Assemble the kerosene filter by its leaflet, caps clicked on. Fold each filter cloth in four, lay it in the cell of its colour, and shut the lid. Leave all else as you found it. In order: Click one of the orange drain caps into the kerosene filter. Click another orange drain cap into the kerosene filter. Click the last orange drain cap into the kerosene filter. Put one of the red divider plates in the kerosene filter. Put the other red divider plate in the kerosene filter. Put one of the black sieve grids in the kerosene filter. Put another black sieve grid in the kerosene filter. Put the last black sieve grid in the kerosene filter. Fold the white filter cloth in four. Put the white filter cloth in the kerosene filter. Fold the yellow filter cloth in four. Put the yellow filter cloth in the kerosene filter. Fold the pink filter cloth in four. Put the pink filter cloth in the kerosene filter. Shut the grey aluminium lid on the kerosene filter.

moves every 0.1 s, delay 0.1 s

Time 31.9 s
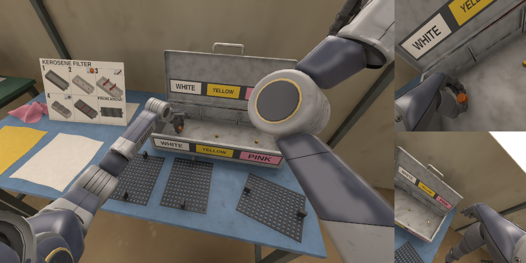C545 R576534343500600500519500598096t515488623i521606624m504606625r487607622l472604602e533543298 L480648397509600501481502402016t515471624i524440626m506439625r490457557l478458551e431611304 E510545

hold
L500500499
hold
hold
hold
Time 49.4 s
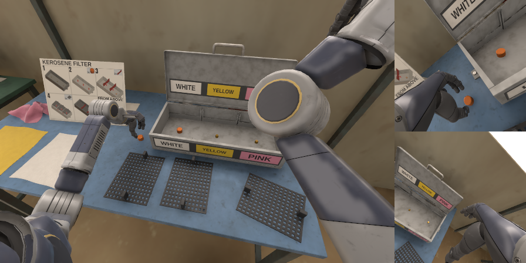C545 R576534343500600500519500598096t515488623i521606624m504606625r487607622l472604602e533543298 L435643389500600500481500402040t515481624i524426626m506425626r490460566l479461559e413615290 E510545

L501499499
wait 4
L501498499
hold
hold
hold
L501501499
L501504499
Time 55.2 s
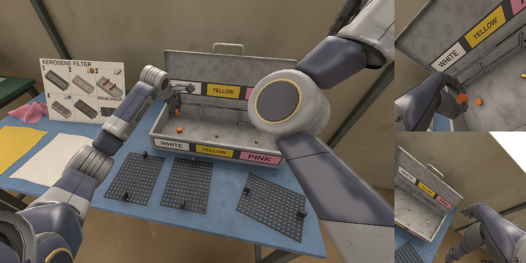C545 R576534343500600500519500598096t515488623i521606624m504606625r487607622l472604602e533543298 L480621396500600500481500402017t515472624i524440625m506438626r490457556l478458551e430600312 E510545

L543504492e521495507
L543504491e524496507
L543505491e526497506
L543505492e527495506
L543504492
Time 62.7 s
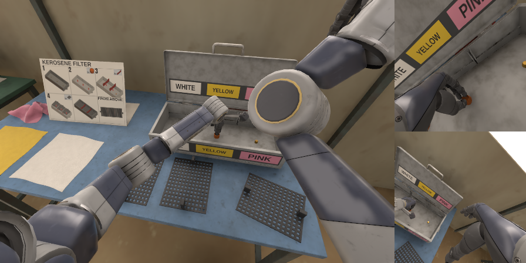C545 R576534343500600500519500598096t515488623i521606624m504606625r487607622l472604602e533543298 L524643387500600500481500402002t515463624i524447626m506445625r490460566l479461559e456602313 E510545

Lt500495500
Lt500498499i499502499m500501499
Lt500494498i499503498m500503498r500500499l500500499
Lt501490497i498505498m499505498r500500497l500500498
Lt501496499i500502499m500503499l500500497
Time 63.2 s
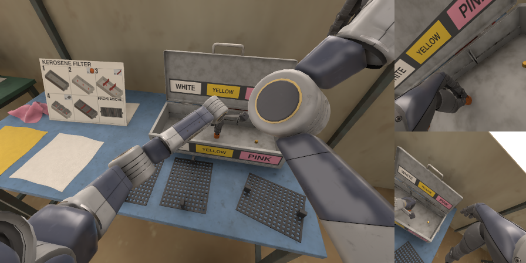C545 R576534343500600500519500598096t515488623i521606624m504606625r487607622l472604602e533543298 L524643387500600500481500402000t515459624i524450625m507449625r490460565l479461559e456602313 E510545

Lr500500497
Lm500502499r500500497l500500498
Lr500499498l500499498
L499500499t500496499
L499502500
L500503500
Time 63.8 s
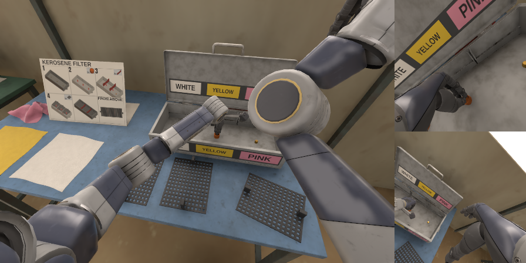C545 R576534343500600500519500598096t515488623i521606624m504606625r487607622l472604602e533543298 L524643387500600500481500402000t515459624i524450625m506450625r490460561l479460555e456602313 E510545

L500504499
L500504499
L499504499
L499506499t501491497i498504499m500504498
L499508499t502486495i498506498m499506497r499499498l500500499
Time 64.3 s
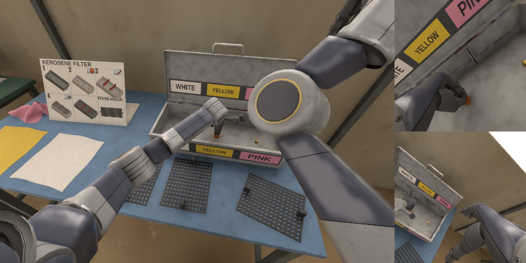C545 R576534343500600500519500598096t515488623i521606624m504606625r487607622l472604602e533543299 L524645388500600500480500402000t515459624i524450625m506450625r490459561l479460555e457602313 E510545

L499510499l500499498
L498512500t502487495r500499497
L498513500l500499498
L497514500i498505498r500499498
L497515500t502486495
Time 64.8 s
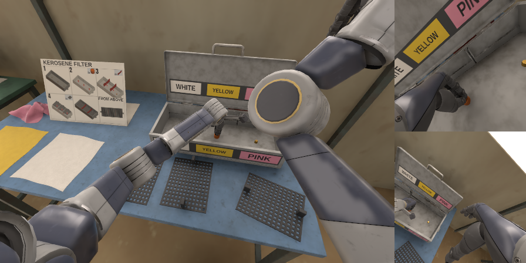C545 R576534344500600500519500598096t515488623i521606624m504606625r487607622l472604602e533543300 L524645389501600500480500402000t515458624i524452625m506451624r490458558l478459553e457602314 E510545

Lr500499498l500500499
hold
L497516500
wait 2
L497514500
L497512500
L497508500
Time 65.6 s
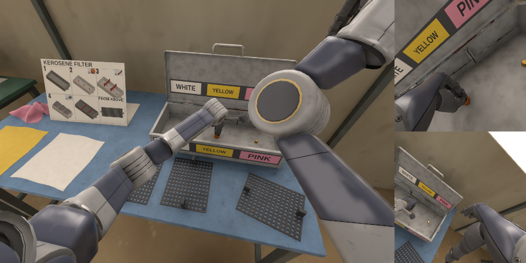C545 R576534344500600500519500598096t515488623i521606624m504606625r487607622l472604602e533543300 L525645389501600500480500402000t514458624i523452625m506451624r490457556l478458551e458602314 E510545

L497504500
L498500500
L498496499
L498494499m500505497
L499494498t502489496
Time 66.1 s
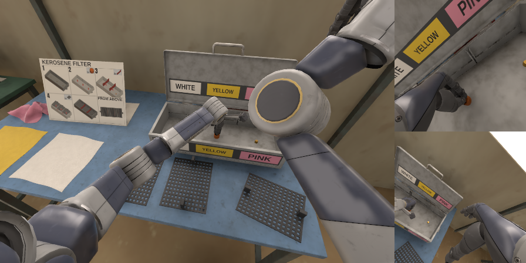C545 R576534343500600500519500598096t515488623i521606624m504606625r487607622l472604602e533543298 L524644388500600499481499402000t515457624i524451625m506451625r490457556l478458551e457602312 E510545

hold
L500498499r499500500l501500500
Lm500505498
L500499499
Li498505498
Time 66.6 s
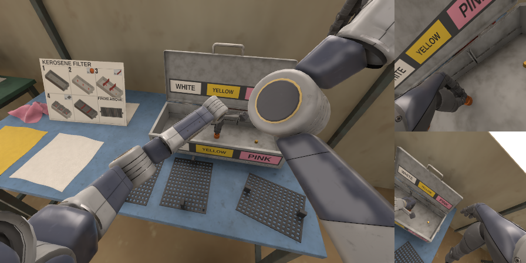C545 R576534343500600500519500598096t515488623i521606624m504606625r487607622l472604602e533543298 L524643388500600500481500402000t515457624i524451625m506451625r490457556l478458551e457602313 E510545

Lt501494498i499503499m499503499r500499499l500500499
Lt500499499i500501499m499501499r500500501l500500501
Li500501499m499500499r500501503l501501503
Lt501497498m500501499r500502504l501502504
Lt501497499m500501500r500500502l500500501
Lt500502500i500497500m501496500r500500502l500500502
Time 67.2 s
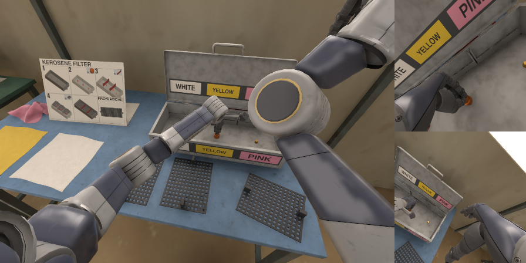C545 R576534343500600500519500598096t515488623i521606624m504606625r487607622l472604602e533543298 L524643388500600500481500402000t515459624i524450625m506450625r490458559l478459553e457602313 E510545

Lt500511501i501488501m501487501r500501505l500500502
Lt500517501i501484501m500481501r500501504l501503504
Lt500515500i500485500m500484500r500499503l501502503
Lt500509500i499490500r500500502l501501503
Lr500500502
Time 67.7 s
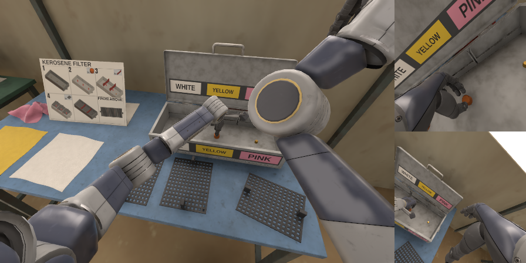C545 R576534343500600500519500598096t515488623i521606624m504606625r487607622l472604602e533543298 L524643388500600500481500402024t515473624i524435626m506433626r490459563l478462557e457602313 E510545

Lr500501502
hold
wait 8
L500500499
L500501499
L500503499
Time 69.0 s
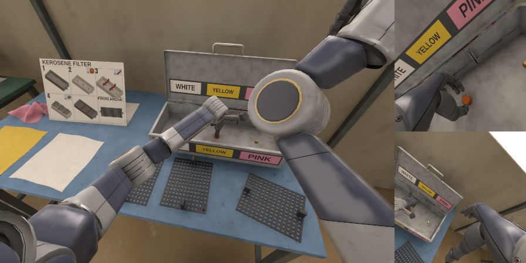C545 R576534343500600500519500598096t515488623i521606624m504606625r487607622l472604602e533543298 L524643388500600500481500402032t515477624i524430626m507429625r490459566l479461559e457602313 E510545

L499505499
L499506498
L499507498
L499507499
L500506499
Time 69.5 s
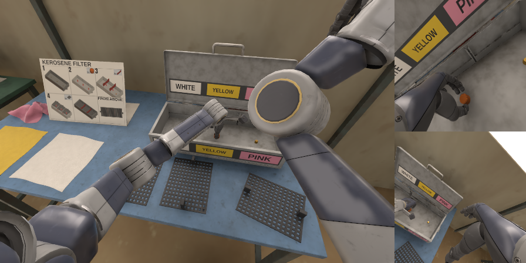C545 R576534343500600500519500598096t515488623i521606624m504606625r487607622l472604602e533543298 L523647388500600500481500402032t515477624i524430626m507429625r490459566l479461559e457603312 E510545

L500503499
L500501499
hold
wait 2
Lt500495500i500506500m500504500
hold
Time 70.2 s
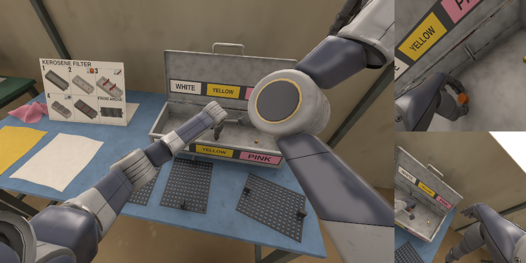C545 R576534343500600500519500598096t515488623i521606624m504606625r487607622l472604602e533543298 L524648388500600500481500402032t515477624i524430626m507430625r490459566l479461559e457604312 E510545

Lt500495500i500506499m500504500
Lt500496500i500506499m500504500
Lt500501500i500505500m500504500
Li500499500m500504500
Lt500497499i500501499m499500500
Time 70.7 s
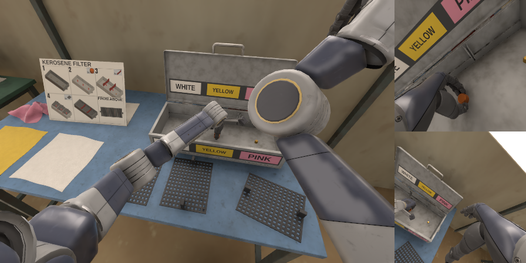C545 R576534343500600500519500598096t515488623i521606624m504606625r487607622l472604602e533543298 L524648388500600500481500402022t515473625i524437626m507436625r490459566l479461559e457604312 E510545

Lt500493499i499503499m500501499r500500498l500499499
Lr500500497l500499498
Lt500495499m500502499l501500498
Lr500500497l501500498
Ll500499498
Lr500499498
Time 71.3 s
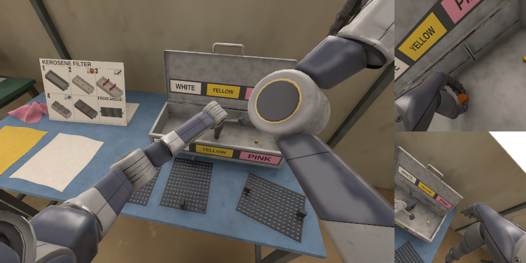C545 R576534343500600500519500598096t515488623i521606624m504606625r487607622l472604602e533543298 L524648388500600500481500402020t515472624i524437626m506436625r490459562l479461556e457604312 E510545

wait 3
L499498499
hold
L499497499
hold
hold
L500497499
hold
hold
L499498499t500497499i500502499m500501500
L499499499t500499500i500501500
Lt500501500i500499500m500499500
L500498499t500502500i500498500m500498500
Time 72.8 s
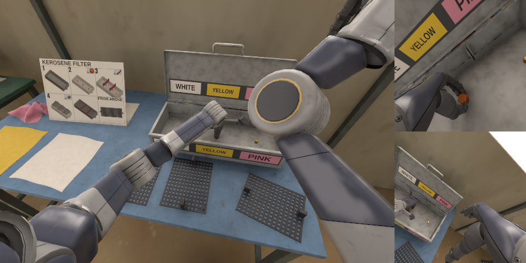C545 R576534343500600500519500598096t515488623i521606624m504606625r487607622l472604602e533543298 L524648388500600500481500402021t515473625i524437626m506436625r490459561l478460555e457604312 E510545

L500495499t500503500i500496500m500496500e499495503
L500491498t500504500i500495500m500495500
L499484499t500507500i500491500m500492500r500500502l500500502
L500477498t500505500r500501503
L500467498r500501503
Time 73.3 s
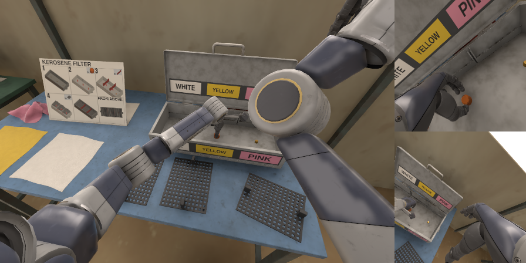C545 R576534343500600500519500598096t515488623i521606624m504606625r487607622l472604602e533543298 L524643388500600500481500402035t515479625i524428626m506428625r490459562l478460556e456602313 E510545

L500461499r500500502l500500501
L499458499r500500502l500500501
L498458497
L495459495e497482508
L491462493l501501501
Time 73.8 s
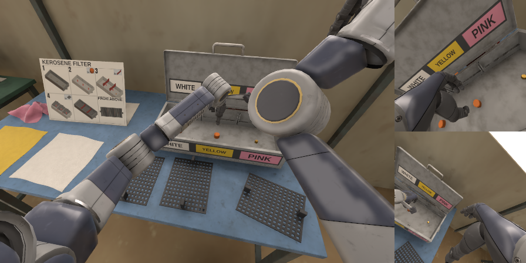C545 R576534343500600500519500598096t515488623i521606624m504606625r487607622l472604602e533543298 L523621387500600500481500402040t515481625i524426626m506426625r490460566l478460558e456595317 E510545

L485465489
L480469485
L476471482
L473474479l500500501
L472475478
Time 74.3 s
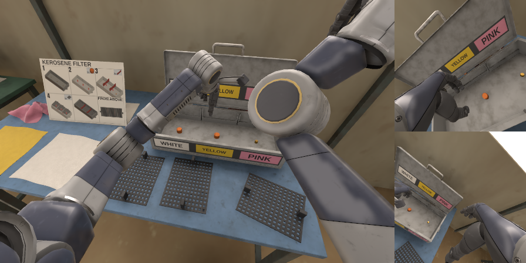C545 R576534343500600500519500598096t515488623i521606624m504606625r487607622l472604602e533543298 L513604380500600500481500402040t515481625i524426626m506426625r490460566l479461559e449591319 E510545

L472475478e480496500
L472474479
L471474479
L472475478
L472475478
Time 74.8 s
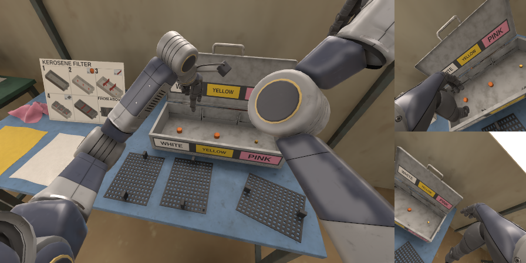C545 R576534343500600500519500598096t515488623i521606624m504606625r487607622l472604602e533543298 L497590369500600500481500402040t515481625i524426626m506426625r490460566l479461560e438590318 E510545

L472475479e479490499
L474476480e474482499
L478480482e473481498
L482484485e477483497
L488489490e485487498
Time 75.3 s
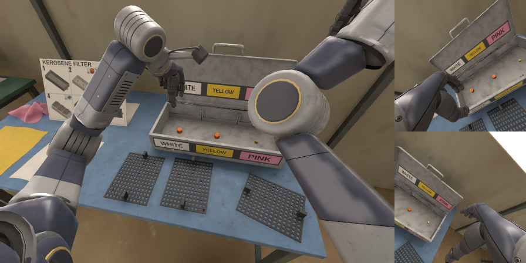C545 R576534343500600500519500598096t515488623i521606624m504606625r487607622l472604602e533543298 L483578359500600500481500402040t515481625i524426626m506426625r490460566l479461560e426583318 E510545

L494493494e489492498
L498496497e494495499
hold
hold
hold
hold
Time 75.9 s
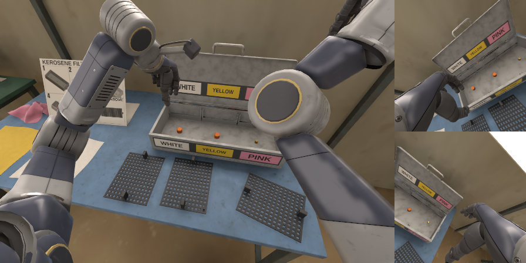C545 R576534343500600500519500598096t515488623i521606624m504606625r487607622l472604602e533543298 L480576357500600500481500402040t515481625i524426626m506426625r490460566l479461560e421578317 E510545

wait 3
B499498501
B497493503
B494485506
L503499497 B491477509
B488470512
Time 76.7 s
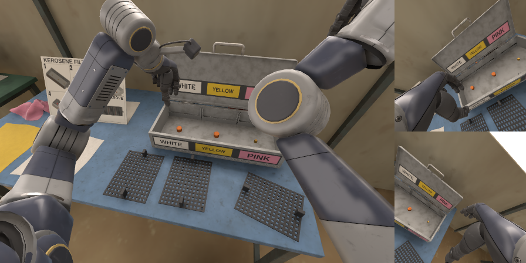C545 R577534343501600499519500598096t515488623i521606624m504606625r487607622l472604602e533543298 L481576357500600499481500402040t515481625i524426626m506426625r490460566l479461560e422578317 E510545

L504498497 B486463515
B484457518
B482451520
B479446522
B478442524
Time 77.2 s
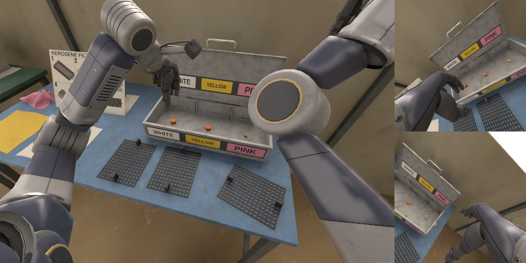C545 R577534343500600500519500598096t515488623i521606624m504606625r487607622l472604602e532543299 L481576357500600500481500402040t515481625i524426626m506426625r490460566l479461560e420578319 E510545

B477439525
B476437526
B476435526
B476434527
B476435527
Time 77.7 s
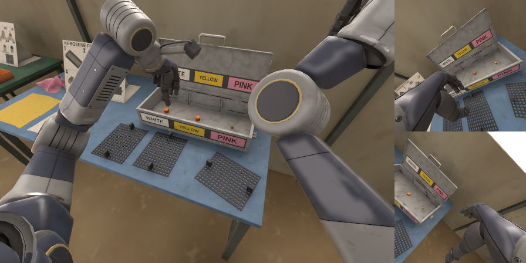C545 R576534343500600500519500598096t515488623i521606624m504606625r487607622l472604602e531543300 L481576357500600500481500402040t515481625i524426626m506426625r490460566l479461560e419578320 E510545

B476437526
B477440524
B478443523
B480447522
B482452520
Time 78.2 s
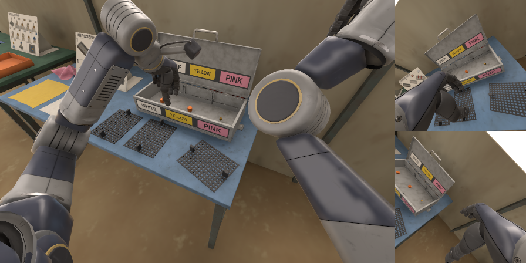C545 R576534343500600500519500598096t515488623i521606624m504606625r487607622l472604602e531543300 L481576358500600500481500402040t515481625i524426626m506426625r490460566l479461560e419578320 E510545

B484458517
B486464515
B489471512
B492478509
B494486506
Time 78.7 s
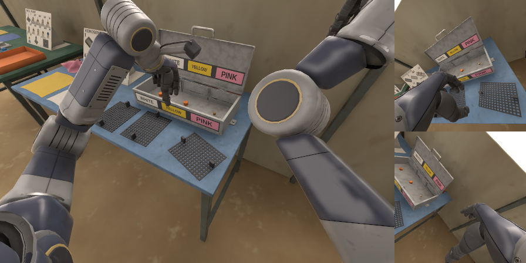C545 R576534344500600500519500598096t515488623i521606624m504606625r487607622l472604602e532543300 L481576358500600500481500402040t515481625i524426626m506426625r490460566l479461560e420578319 E510545

B497494503
B500496503
B501491508
B502482516
B503473523
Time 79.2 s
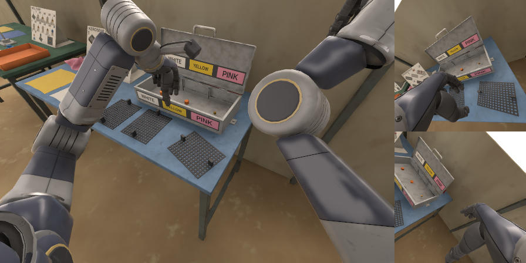C545 R576534343501600500519500598096t515488623i521606624m504606625r487607622l472604602e534543298 L481576357500600500481500402040t515481625i524426626m506426625r490460566l479461560e422578317 E510545

B504465530
B505458536
B506451542
B507446547
B508442551
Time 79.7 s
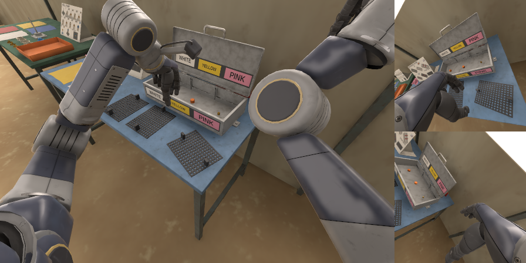C545 R577534343500600500519500598096t515488623i521606624m504606625r487607622l472604602e532543298 L481576357500600500481500402040t515481625i524426626m506426625r490460566l479461560e421578319 E510545

B508438554
B509434557
B510432559
B510431560
B510431561
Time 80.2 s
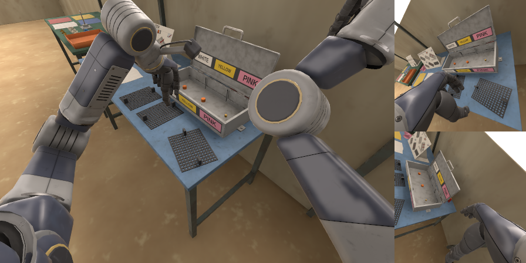C545 R576534343500600500519500598096t515488623i521606624m504606625r487607622l472604602e531543298 L481576358500600500481500402040t515481625i524426626m506426625r490460566l479461560e420578320 E510545

B510432560
B510434558
B509436556
B508439553
B507444549
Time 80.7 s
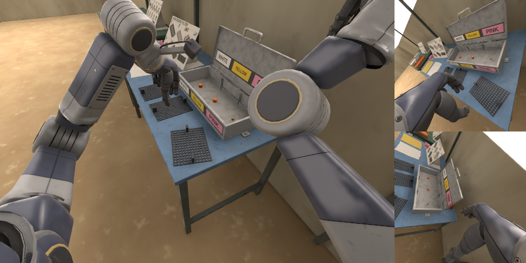C545 R576534343500600500519500598096t515488623i521606624m504606625r487607622l472604602e531543298 L481576357500600500481500402040t515481625i524426626m506426625r490460566l479461560e420578319 E510545

B506450544
B506456538
B505463532
B503470526
B502478520
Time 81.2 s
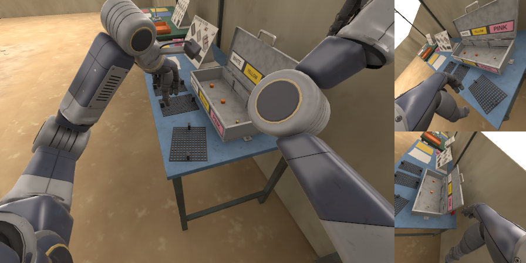C545 R576534343500600500519500598096t515488623i521606624m504606625r487607622l472604602e532543299 L481576357500600500481500402040t515481625i524426626m506426625r490460566l479461560e420578317 E510545

B501486513
B501494506
B502496503
B507492505
B513484510
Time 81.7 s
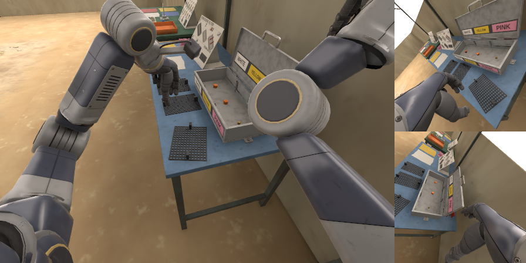C545 R576534343500600500519500598096t515488623i521606624m504606625r487607622l472604602e533543298 L481576357500600500481500402040t515481625i524426626m506426625r490460566l479461560e422578317 E510545

B518477514
B523471518
B528466522
B532461526
B535457528
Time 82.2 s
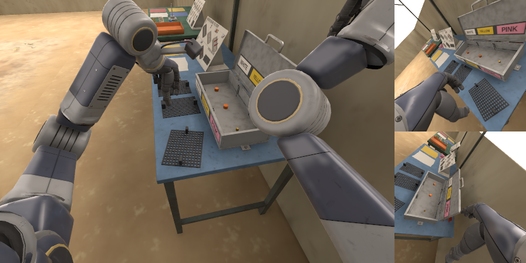C545 R577534344500600500519500598096t515488623i521606624m504606625r487607622l472604602e532543297 L481576358500600500481500402040t515481625i524426626m506426625r490460566l479461560e420578317 E510545

B538454531
B541451533
B543448534
B544447534
B544447535
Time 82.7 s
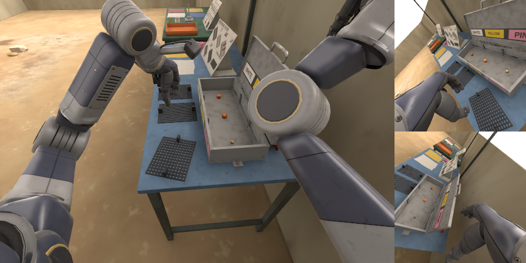C545 R576534344500600500519500598096t515488623i521606624m504606625r487607622l472604602e531543296 L481576358500600500481500402040t515481625i524426626m506426625r490460566l479461560e419578317 E510545

B544447535
B543448534
B542451533
B539454531
B536457528
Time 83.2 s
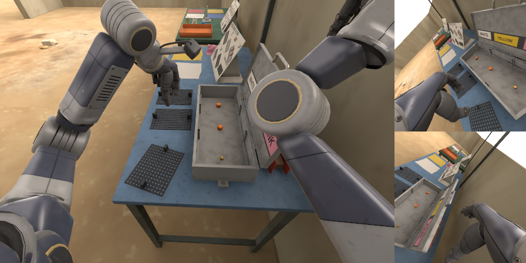C545 R576534343500600500519500598096t515488623i521606624m504606625r487607622l472604602e530543296 L481576357500600500481500402040t515481625i524426626m506426625r490460566l479461560e419578317 E510545

B532461525
B527466523
B523472519
B518478515
B513484510
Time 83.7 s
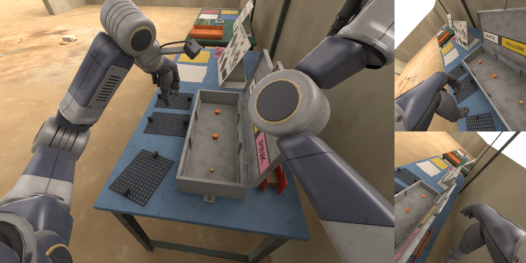C545 R576534343500600500519500598096t515488623i521606624m504606625r487607622l472604602e531543297 L480576357500600500481500402040t515481625i524426626m506426625r490460566l479461560e419578317 E510545

B507490506
hold
hold
hold
hold
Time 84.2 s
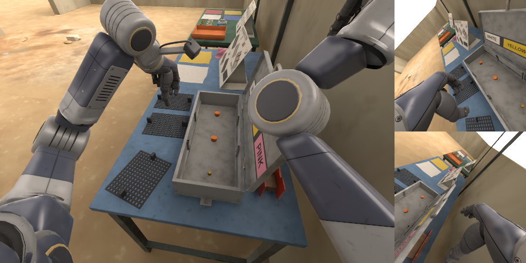C545 R576534343500600500519500598096t515488623i521606624m504606625r487607622l472604602e533543298 L481576357500600500481500402040t515481625i524426626m506426625r490460566l479461560e421578317 E510545

hold
hold
hold
hold
hold
